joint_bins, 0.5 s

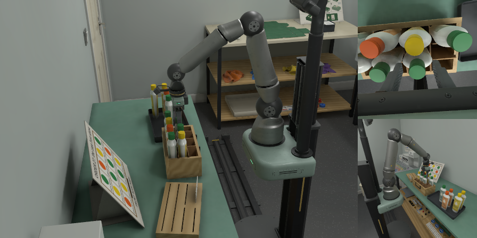R joints 15 8 13 119 -2 53 -1, 442 -23 194, 0 0 -100, -1 -100 0, 54. Torso joints 502. Base. Camera 582 1543 1032, -8 -88 -47, -99 11 -4

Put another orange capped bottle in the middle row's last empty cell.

138 118 121 119 132 147 107 124 128 128 128 128
